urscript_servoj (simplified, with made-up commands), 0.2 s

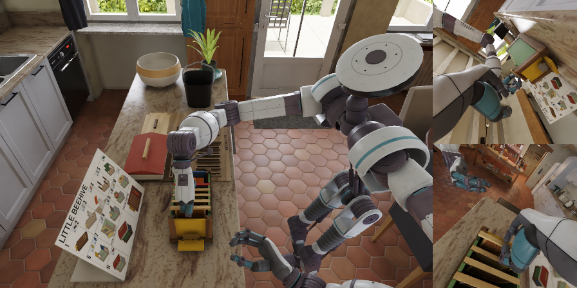R joints 90 17 -62 86 83 -76 -17, 711 150 1127, -3 0 -100, 17 99 0, 0, tips 24 42 133, 27 69 136, 9 55 79. L joints 69 94 -85 126 -122 -42 96, 575 343 1152, 96 -13 24, 15 99 -7, 26, tips 21 -35 153, 29 -81 154, 6 -81 155. Torso joints 520. Base. Camera 712 767 1986, -12 -74 -66, -99 14 2
right: servoj([1.5654, 0.2970, -1.0882, 1.5077, 1.4559, -1.3181, -0.3037])
right: rq_move(255)
right: set_thumb([0.024, 0.042, 0.133])
right: set_index([0.027, 0.069, 0.136])
right: set_middle([0.009, 0.055, 0.079])
left: servoj([1.2039, 1.6349, -1.4889, 2.1957, -2.1218, -0.7362, 1.6734])
left: rq_move(200)
left: set_thumb([0.021, -0.035, 0.153])
left: set_index([0.029, -0.081, 0.154])
left: set_middle([0.006, -0.081, 0.155])
set_torso([0.520])
set_base([0.000, 0.000, 0.0000])

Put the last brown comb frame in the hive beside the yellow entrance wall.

right: servoj([1.5455, 0.2998, -1.0938, 1.5091, 1.4422, -1.3032, -0.3128])
right: rq_move(254)
right: set_thumb([0.025, 0.048, 0.130])
right: set_index([0.028, 0.064, 0.133])
right: set_middle([0.009, 0.056, 0.079])
left: servoj([1.2036, 1.6353, -1.4893, 2.1959, -2.1219, -0.7374, 1.6727])
left: rq_move(199)
left: set_thumb([0.021, -0.034, 0.154])
left: set_index([0.029, -0.080, 0.154])
set_base([0.000, 0.000, 0.0002])
